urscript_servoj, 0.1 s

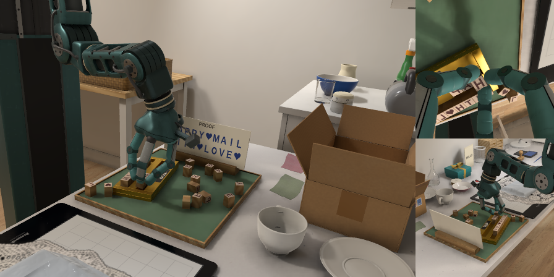R joints 2 3 95 19 -86 113, 403 -19 56, -9 -30 -95, -41 -86 31, 12, tips 0 -16 152, 7 4 148, -16 9 152. Torso joints 753. Base. Camera 923 -443 399, -60 72 -35, 75 65 8
servoj([0.0329, 0.0444, 1.6575, 0.3360, -1.5054, 1.9719])
rq_move(234)
set_thumb([0.000, -0.016, 0.152])
set_index([0.007, 0.004, 0.148])
set_middle([-0.016, 0.009, 0.152])
set_torso([0.753])
set_base([0.000, 0.000, 0.0000])

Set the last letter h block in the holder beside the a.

servoj([0.0302, 0.0460, 1.6437, 0.3406, -1.4913, 1.9690])
rq_move(255)
set_thumb([0.000, -0.010, 0.149])
set_index([0.007, 0.004, 0.149])
set_middle([-0.007, 0.005, 0.148])
set_base([0.000, 0.000, 0.0001])
